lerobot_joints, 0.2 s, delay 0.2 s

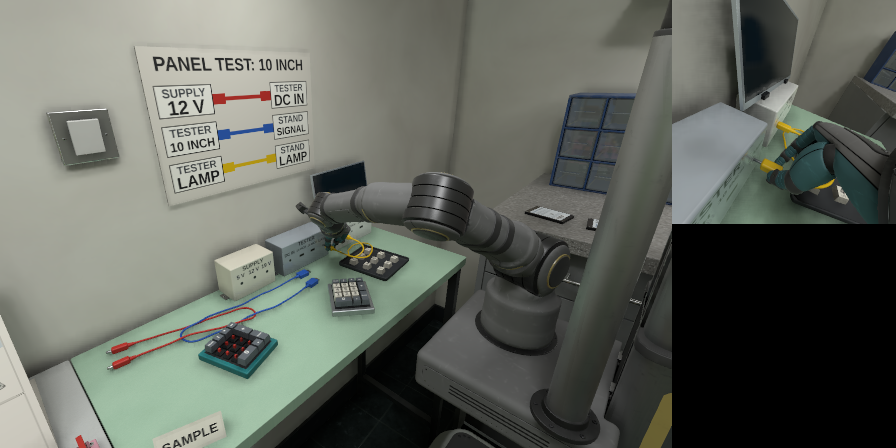R joints 106 -56 107 102 12 45 112, 536 34 46, 45 -3 -89, -6 -100 0, 2, tips 13 28 105, 13 48 105, 5 37 54. Torso joints 440. Base. Camera -71 660 481, 63 -67 -39, -73 -68 -2
{"j1.pos": 106.3, "j2.pos": -55.8, "j3.pos": 107.0, "j4.pos": 101.8, "j5.pos": 12.2, "j6.pos": 44.8, "j7.pos": 111.9, "grip.pos": 3, "thumb_x.pos": 13.2, "thumb_y.pos": 27.8, "thumb_z.pos": 104.8, "index_x.pos": 13.3, "index_y.pos": 48.0, "index_z.pos": 105.5, "middle_x.pos": 5.0, "middle_y.pos": 37.0, "middle_z.pos": 54.5, "t1.pos": 440.0, "forward.pos": 0.0, "left.pos": 0.0, "turn_left.pos": 0.0}

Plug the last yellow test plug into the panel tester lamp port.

{"j1.pos": 106.8, "j2.pos": -56.1, "j3.pos": 107.3, "j4.pos": 101.0, "j5.pos": 12.4, "j6.pos": 45.0, "j7.pos": 111.9, "grip.pos": 0, "thumb_x.pos": 14.8, "thumb_y.pos": 39.0, "thumb_z.pos": 101.8, "index_x.pos": 15.3, "index_y.pos": 36.1, "index_z.pos": 101.5, "middle_x.pos": 5.0, "middle_y.pos": 38.0, "middle_z.pos": 53.5, "t1.pos": 440.0, "forward.pos": 0.1, "left.pos": -0.2, "turn_left.pos": 0.0}
